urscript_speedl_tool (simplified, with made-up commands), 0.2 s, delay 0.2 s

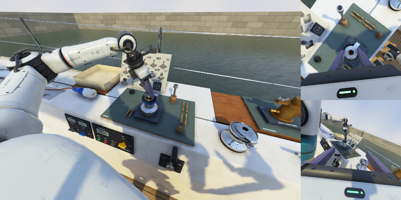R 355 219 -90, -47 7 88, 86 -21 47, 128. L -6 318 441, 30 94 15, 46 0 -89, 54. Base. Head 33 40. Camera 494, 0 65 76, 100 0 0

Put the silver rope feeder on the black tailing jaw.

right: speedl(in_tool([0.000, 0.000, 0.000, 0.00, 0.00, 0.00]), a=5)
right: rq_move(0)
left: speedl(in_tool([-0.015, 0.001, 0.039, 0.00, 0.00, 0.00]), a=5)
left: rq_move(156)
set_base([0.000, 0.000, 0.00])
set_head([0.00, 0.00])
